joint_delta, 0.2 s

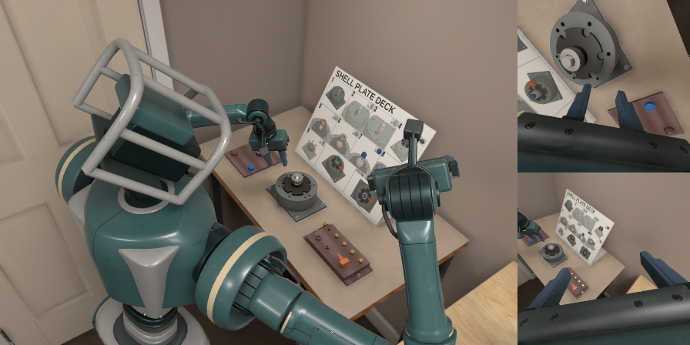R joints 32 81 35 123 -80 92 -5, 350 -359 505, 83 26 -49, 47 -80 38, 110. L joints 73 29 -74 85 -110 80 -104, 564 97 120, 23 -18 -96, -36 90 -25, 40. Torso joints 447. Base. Camera -273 -513 1037, 57 46 -68, 63 -78 -1

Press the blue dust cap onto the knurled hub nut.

R500501500500500500500500 L453563533560468451693500 B500500500
